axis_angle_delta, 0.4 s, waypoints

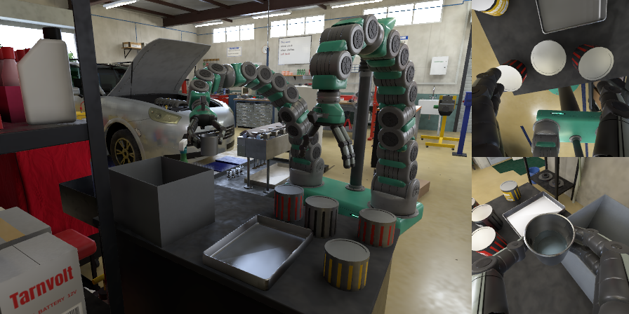R 726 -96 241, 34 74 -57, 91 -42 0, 49, tips 0 -34 145, 12 33 147, -12 32 146. L 559 214 221, 0 0 -100, 0 -100 0, 126, tips 0 75 145, 12 -74 147, -12 -74 147. Camera 1263 669 424, -63 -74 -24, -76 65 0

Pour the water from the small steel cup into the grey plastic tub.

right position: 7.9 -5.2 0.3; rotation: -0.47 -0.19 -0.87 12.4; gripper: 3.4; thumb: 0.0 1.6 -0.4; index: 0.0 -1.4 -0.2; middle: 0.0 -1.2 -0.2
left position: 0.0 0.0 0.0
